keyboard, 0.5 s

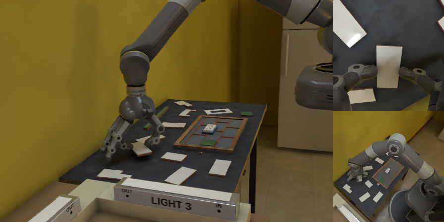R -109 432 1047, -2 100 -1, -90 -2 -43, 39, tips 0 -33 158, 30 110 167, 0 30 160, -30 111 167. Base. Camera 462, -1 29 96, 100 5 0

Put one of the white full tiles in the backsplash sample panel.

> d93 r23 w41 e14 x15
